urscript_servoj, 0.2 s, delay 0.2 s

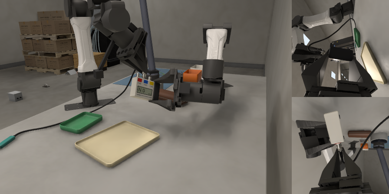R joints 10 -9 107 76 41 -104, 302 -158 173, -6 75 -66, -91 -32 -27, 13. L joints 39 53 92 -73 6 79, 317 -130 105, -54 -84 3, 39 -29 -88, 60. Camera 937 -391 319, -88 34 -32, 36 93 -2
servoj([0.1674, -0.1505, 1.8693, 1.3292, 0.7190, -1.8149]) # right
rq_move(211) # right
servoj([0.6778, 0.9250, 1.6032, -1.2718, 0.1076, 1.3824]) # left
rq_move(52) # left

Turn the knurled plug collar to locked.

servoj([0.1762, -0.2430, 1.9625, 1.1970, 0.7216, -1.6903]) # right
rq_move(228) # right
servoj([0.6778, 0.9250, 1.6033, -1.2712, 0.1004, 1.3711]) # left
rq_move(87) # left
